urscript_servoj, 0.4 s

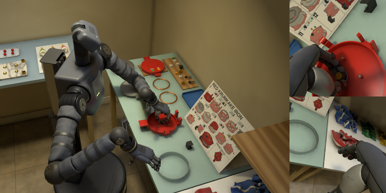R joints 14 73 14 120 77 -87 16, 450 -400 213, 0 0 -100, 99 17 0, 96, tips 15 -12 123, 21 106 124, 4 106 125, -13 107 122, -28 104 102. L joints 40 19 -56 118 11 -108 66, 481 52 35, 0 0 -100, -99 -14 0, 14, tips 15 -31 124, 24 -59 125, 6 -60 125, -10 -43 56, -22 -42 50. Torso joints 688. Base. Camera 559 -1180 1295, -11 74 -66, 98 18 4
servoj([0.2366, 1.2742, 0.2445, 2.0868, 1.3414, -1.5163, 0.2824]) # right
rq_move(0) # right
set_thumb([0.015, -0.012, 0.123]) # right
set_index([0.021, 0.106, 0.124]) # right
set_middle([0.004, 0.106, 0.125]) # right
set_ring([-0.013, 0.107, 0.122]) # right
set_little([-0.028, 0.104, 0.102]) # right
servoj([0.6961, 0.3250, -0.9713, 2.0605, 0.1873, -1.8867, 1.1494]) # left
rq_move(218) # left
set_thumb([0.015, -0.031, 0.124]) # left
set_index([0.024, -0.059, 0.125]) # left
set_middle([0.006, -0.060, 0.125]) # left
set_ring([-0.010, -0.043, 0.056]) # left
set_little([-0.022, -0.042, 0.050]) # left
set_torso([0.688])
set_base([0.000, 0.000, 0.0000])

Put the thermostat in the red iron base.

rq_move(195) # left
set_thumb([0.015, -0.026, 0.124]) # left
set_index([0.024, -0.065, 0.126]) # left
set_middle([0.006, -0.065, 0.125]) # left
set_ring([-0.011, -0.042, 0.056]) # left
set_little([-0.021, -0.041, 0.051]) # left
set_base([0.000, 0.000, -0.0002])
